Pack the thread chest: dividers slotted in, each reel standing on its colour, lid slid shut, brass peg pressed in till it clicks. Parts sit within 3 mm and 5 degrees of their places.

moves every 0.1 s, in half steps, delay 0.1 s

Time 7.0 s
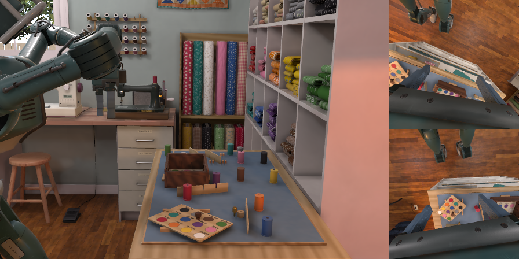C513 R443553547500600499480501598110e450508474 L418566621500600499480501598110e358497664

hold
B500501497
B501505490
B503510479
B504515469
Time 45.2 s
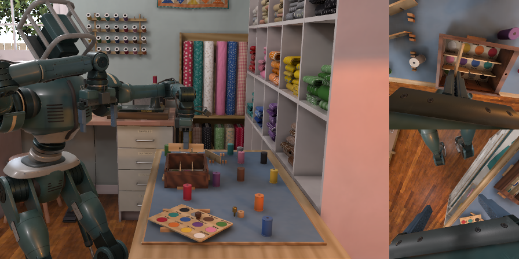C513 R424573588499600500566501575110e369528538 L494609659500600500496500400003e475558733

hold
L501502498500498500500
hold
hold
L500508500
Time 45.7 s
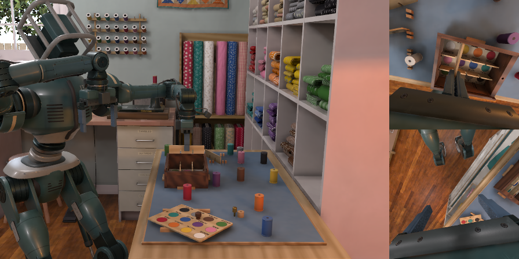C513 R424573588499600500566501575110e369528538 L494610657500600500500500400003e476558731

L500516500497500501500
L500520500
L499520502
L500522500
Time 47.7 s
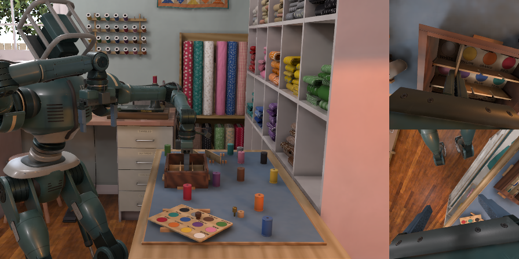C513 R424573588499600500566501575110e369528538 L494630657500600499500499400003e477562730

hold
hold
hold
hold
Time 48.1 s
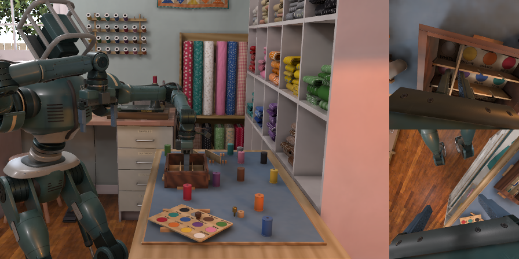C513 R424573588499600500566501575110e369528538 L494630657500600499500499400020e477562730

hold
hold
hold
hold
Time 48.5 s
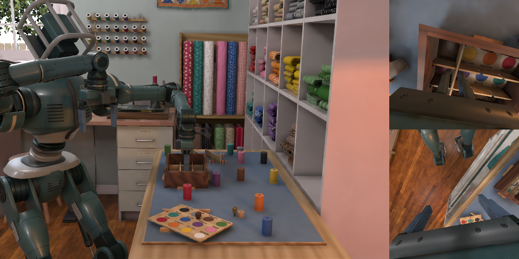C513 R424573588499600500566501575110e369528538 L494630657500600499500499400020e477562730

L501484498
L501466498
L500450500
L499442504500502500500
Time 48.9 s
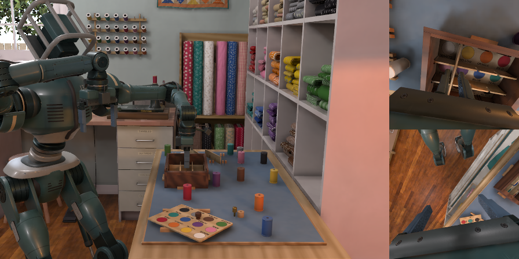C513 R424573588499600500566501575110e369528538 L494625657500600499500499400020e477561730

L502436516500510500500
L504438532499518502500
L507454546499528502500
L510470556500534500500
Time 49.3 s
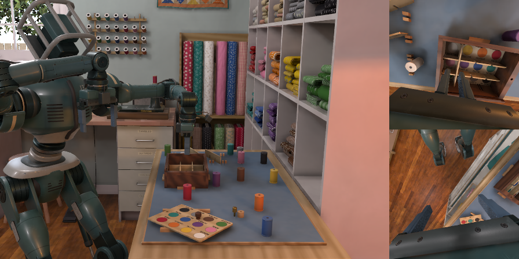C513 R424574588499600500566501575110e369528538 L495612662499600498491498400020e474559734

L510486562501536498500
L510492562501536498500
L510498562500538500500
L510502562502538501500
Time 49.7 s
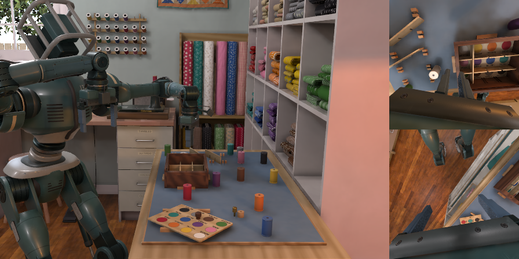C513 R424573588499600500566501575110e369528538 L497609674500600499465499406020e467558743

L510506562502536501500
L510506562500536500500e464502531
L511508563500536500500e463504528
L510510560500538500500e465502527
